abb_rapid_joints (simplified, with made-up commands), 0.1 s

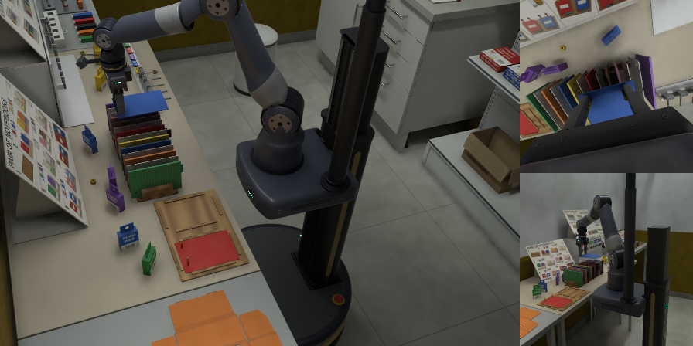R joints 30 35 77 0 70 -30, 477 -237 187, -2 2 -100, 0 -100 -2, 64. Torso joints 507. Base. Camera 644 1136 1182, -31 -66 -68, -93 36 7
MoveAbsJ [29.9,34.5,76.6,0.5,70.2,-30.0], v10, fine, tool0;
g_MoveTo 63.9;
Set_torso [507.4];
Set_base [0.0,0.0,0.0];

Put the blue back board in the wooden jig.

MoveAbsJ [24.9,30.2,83.7,1.0,67.8,-25.3], v300, fine, tool0;
g_MoveTo 58.2;
Set_base [0.1,-0.1,0.0];
